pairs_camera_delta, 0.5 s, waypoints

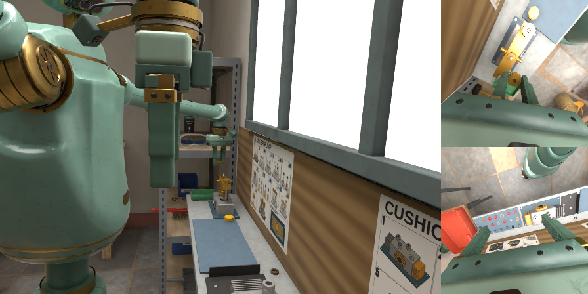R -57 14 316, -3 99 16, -10 -16 98, 110. L -8 64 1303, -3 99 15, -88 4 -47, 26. Base. Camera 480, 3 -99 -16

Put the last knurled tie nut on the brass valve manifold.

R: position x=+0 y=+0 z=+0 | L: position x=+14 y=-1 z=+51 rotation rx=+1.0 ry=-5.0 rz=-1.1 grip=-26 | base forward=+0 left=+0 turn_left=+0.0
